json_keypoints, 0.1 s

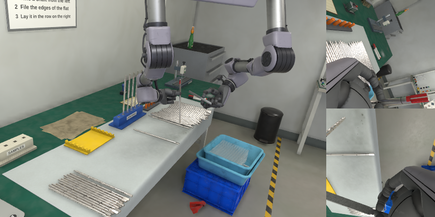R 118 -80 243, -22 98 2, -19 -2 -98, 0, tips 15 34 109, 21 52 110, 5 45 62, -12 43 55, -28 40 51. L 265 -34 222, -9 -99 7, -92 10 38, 0, tips 14 -38 107, 21 -53 109, 5 -45 63, -12 -43 56, -28 -40 51. Base. Camera -938 417 646, 89 -27 -38, -24 -96 11
{"right": {"points": [144.5, -197.4, 241.4, 120.4, -80.0, 253.3, 116.6, -80.5, 233.6], "thumb": [15.5, 33.9, 108.9], "index": [21.3, 52.2, 110.0], "middle": [5.0, 44.6, 62.4], "ring": [-11.8, 43.0, 55.4], "little": [-27.7, 39.9, 51.2]}, "left": {"points": [275.5, 85.8, 213.9, 256.0, -32.5, 225.7, 274.4, -34.6, 218.2], "thumb": [13.8, -38.1, 107.5], "index": [21.4, -53.4, 109.1], "middle": [5.0, -44.7, 62.7], "ring": [-11.8, -42.8, 55.6], "little": [-27.7, -40.1, 50.6]}, "base": [0.0, 0.0, 0.000]}

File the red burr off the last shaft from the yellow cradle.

{"right": {"points": [144.0, -197.6, 241.2, 119.8, -80.2, 253.2, 116.0, -80.7, 233.6], "thumb": [17.8, 45.9, 102.9], "index": [20.3, 41.2, 102.9]}, "left": {"points": [277.6, 66.7, 196.1, 258.2, -51.0, 213.2, 276.8, -53.3, 206.1], "thumb": [19.5, -51.6, 100.9], "index": [20.4, -38.6, 98.2], "ring": [-11.6, -42.0, 56.2], "little": [-27.4, -39.6, 51.0]}, "base": [-0.2, 0.1, 0.000]}
